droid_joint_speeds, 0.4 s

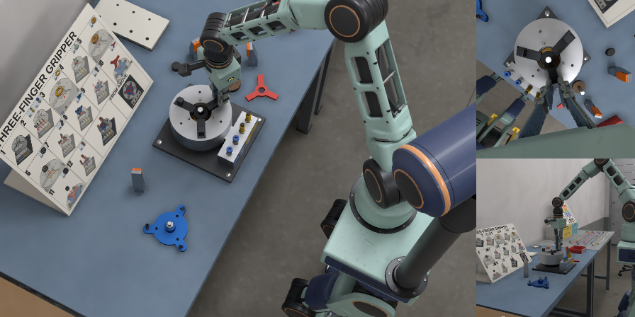R joints 40 37 36 107 -29 46 -50, 493 -103 129, 0 0 -100, 87 -49 -1, 13. Torso joints 409. Base. Camera 49 682 1849, 17 -35 -92, -89 -47 1

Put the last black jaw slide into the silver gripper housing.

[-0.02, 0.02, -0.02, 0.01, -0.02, -0.03, 0.02, 1.00, 0.000, 0.000, 0.000, 0.000]
